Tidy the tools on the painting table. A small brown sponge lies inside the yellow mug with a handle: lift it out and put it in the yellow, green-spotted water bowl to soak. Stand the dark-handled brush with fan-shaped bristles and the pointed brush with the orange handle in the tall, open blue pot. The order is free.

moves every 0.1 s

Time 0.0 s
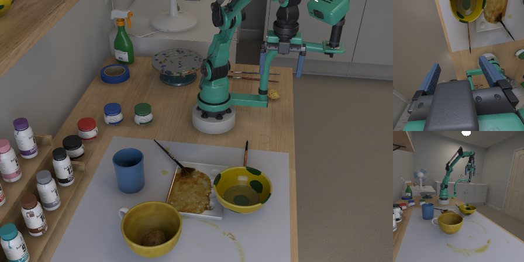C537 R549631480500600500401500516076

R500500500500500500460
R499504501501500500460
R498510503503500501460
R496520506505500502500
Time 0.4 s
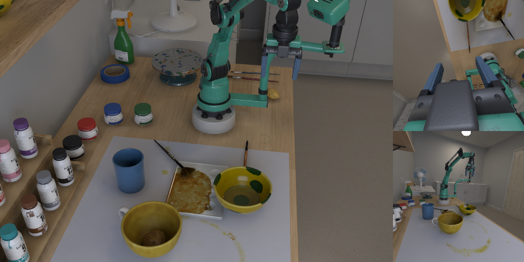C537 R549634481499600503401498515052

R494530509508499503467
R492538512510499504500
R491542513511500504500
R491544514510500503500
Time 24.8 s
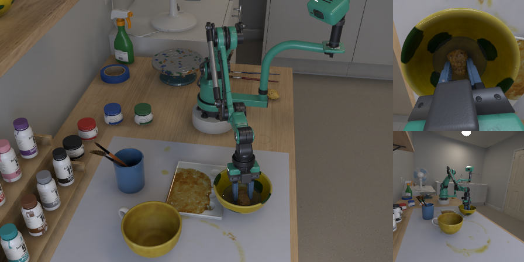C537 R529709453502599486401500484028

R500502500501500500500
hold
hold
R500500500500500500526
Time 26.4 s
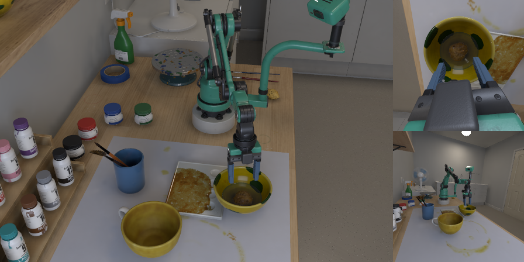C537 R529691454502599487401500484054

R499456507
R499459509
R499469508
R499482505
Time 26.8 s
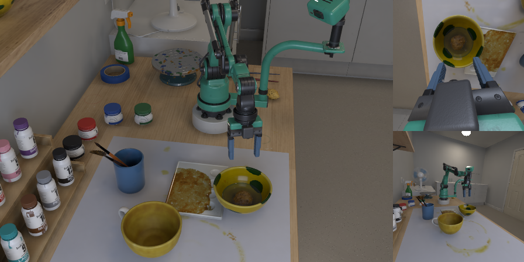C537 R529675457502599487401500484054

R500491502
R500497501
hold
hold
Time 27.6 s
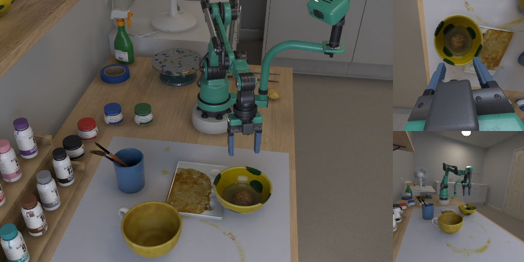C537 R528674458502599487401500484054

hold
hold
hold
hold
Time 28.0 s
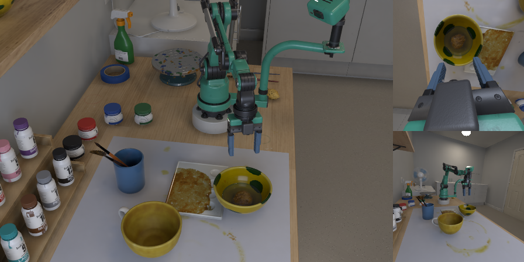C537 R528674458502599487401500484054

hold
hold
hold
hold
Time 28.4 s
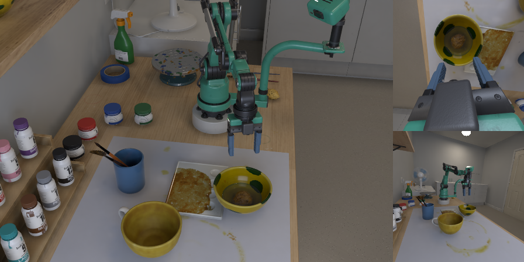C537 R528674458502599487401500484054

done
